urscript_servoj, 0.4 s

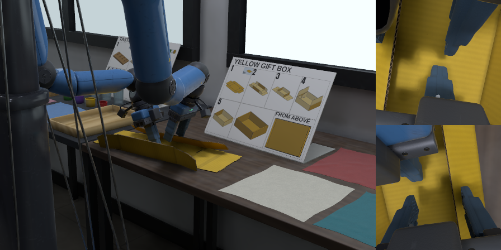R joints -16 9 83 20 -90 -76, 456 -24 52, -6 34 -94, 100 5 -5, 62. L joints -18 0 87 21 -79 -72, 421 24 19, 2 -38 -93, -100 -6 0, 0. Torso joints 757. Base. Camera -770 -973 553, 77 56 -29, 59 -81 1
servoj([-0.2856, 0.1500, 1.4498, 0.3548, -1.5635, -1.3274]) # right
rq_move(87) # right
servoj([-0.3083, 0.0065, 1.5110, 0.3665, -1.3867, -1.2488]) # left
rq_move(255) # left
set_torso([0.757])
set_base([0.000, 0.000, 0.0000])

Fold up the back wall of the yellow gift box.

servoj([-0.2839, 0.1606, 1.4148, 0.3599, -1.5654, -1.3283]) # right
rq_move(96) # right
servoj([-0.3101, 0.0129, 1.4781, 0.3662, -1.3644, -1.2569]) # left
set_torso([0.756])
set_base([0.000, 0.000, 0.0001])
